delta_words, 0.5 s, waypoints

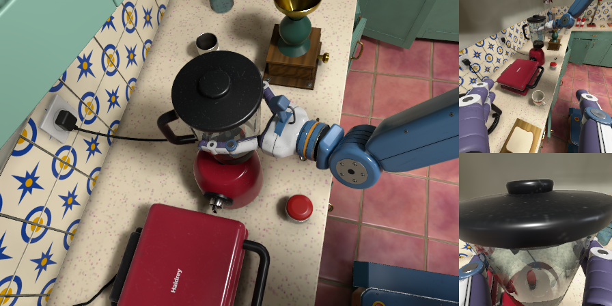R -65 502 289, -84 23 50, 51 -1 86, 126, tips 0 -74 145, 12 70 147, -12 67 147. L 15 434 -350, -18 47 87, 98 15 12, 126, tips 0 75 145, 12 -74 147, -12 -74 147. Camera 821, -11 92 38, 99 12 0

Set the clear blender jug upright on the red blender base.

R left 24 down 10 near 26 tipleft 1 close 15t500535506i500473505m500464503 L right 0 tipaway 0
